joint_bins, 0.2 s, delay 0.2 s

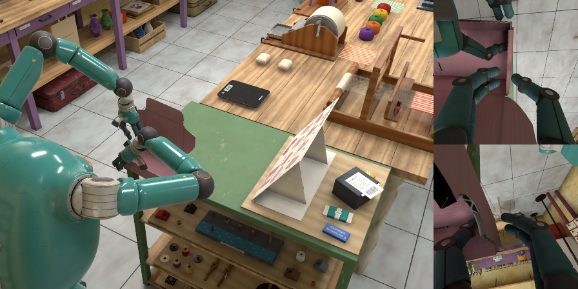R joints 76 43 -63 110 -93 60 80, 386 56 878, -11 59 -80, -99 2 15, 43, tips 0 -58 146, 12 1 142, -12 5 144. L joints 140 40 -130 98 -48 47 144, 482 69 945, 3 -5 -100, 2 100 -5, 19, tips 0 18 145, 12 -18 147, -12 -17 147. Torso joints 453. Base. Camera -493 -967 2057, 65 42 -63, 56 -83 2

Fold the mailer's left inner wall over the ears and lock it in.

128 128 128 128 128 128 128 86 128 128 128 128 128 128 128 128 128 126 128 127 128 127 126 128 20 128 125 128 128 133 128 128 132 128 128 128 128 128
